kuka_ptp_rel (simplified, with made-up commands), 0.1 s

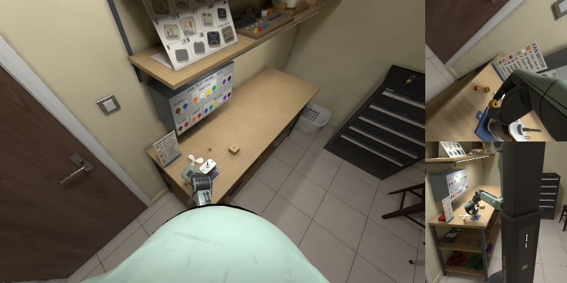R joints -14 -10 109 13 -59 -51, 499 144 104, 28 -20 -94, 56 83 0, 7, tips 20 38 149, 21 75 151, 9 54 76, -13 52 68. Torso joints 805. Base. Head 5 52. Camera 105 7 978, 61 5 -79, 9 -100 0

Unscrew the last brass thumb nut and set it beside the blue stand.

PTP_REL {A1 0.22, A2 0.16, A3 -3.36, A4 2.04, A5 2.40, A6 -3.65}
GRIP(0.0)
